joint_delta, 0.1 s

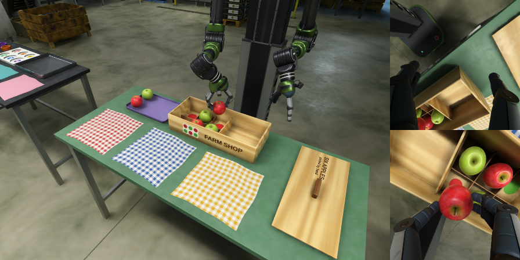R joints -19 10 90 46 -109 86, 445 -6 146, -7 7 -99, 57 -81 -10, 57, tips 0 -36 145, 12 38 147, -12 38 147. L joints -3 -27 127 -30 -74 -130, 339 264 158, 0 0 -100, 69 72 0, 126, tips 0 75 145, 12 -74 147, -12 -74 147. Torso joints 816. Base. Camera 1309 396 772, -65 -41 -64, -53 85 0

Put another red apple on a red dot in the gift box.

R492516415480504391485t500513498i500489499m500489499 B500500500
